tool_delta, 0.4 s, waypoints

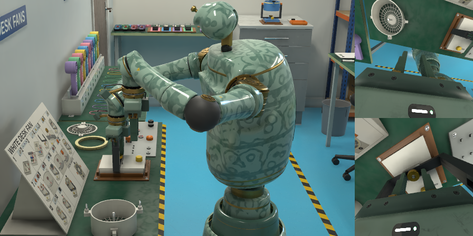R -205 749 1712, 0 100 0, 25 0 97, 38. L -122 565 1444, 1 100 1, -1 -1 100, 34. Base. Camera 807, 0 33 94, 100 -1 0

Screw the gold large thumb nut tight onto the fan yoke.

R500500500500500396500 L500500500 B500500500
